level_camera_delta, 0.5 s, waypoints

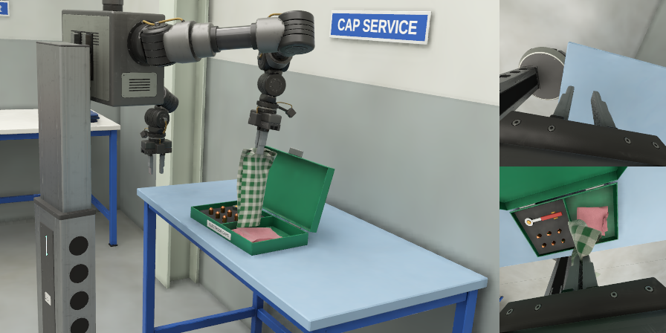R 50 379 1828, -13 99 -9, 54 0 -84, 3. L -336 573 2265, 0 100 0, 86 0 50, 32. Base. Camera 659, 1 23 97, 100 -5 0

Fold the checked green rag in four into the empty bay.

R540570440506500490497 L500500500 B500500500
